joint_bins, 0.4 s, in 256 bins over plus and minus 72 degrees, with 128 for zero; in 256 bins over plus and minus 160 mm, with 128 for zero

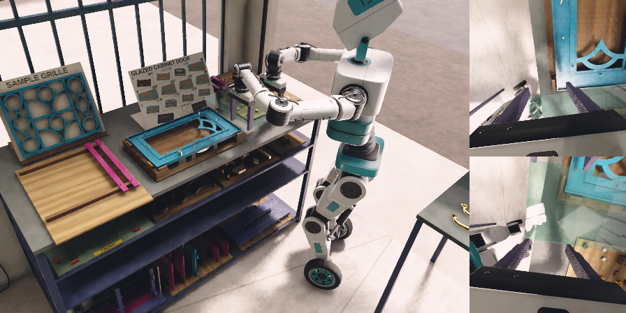R joints 84 1 -74 85 83 -104 18, 417 67 128, 0 3 -100, 90 -43 -2, 95. L joints 96 45 -88 91 96 -96 -68, 496 238 134, -2 -2 -100, 90 -43 -1, 95. Torso joints 372. Base. Camera 2 1680 1123, 27 -74 -61, -93 -37 4

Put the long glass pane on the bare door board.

128 128 128 128 128 128 128 190 128 128 128 128 128 128 128 189 128 128 128 149
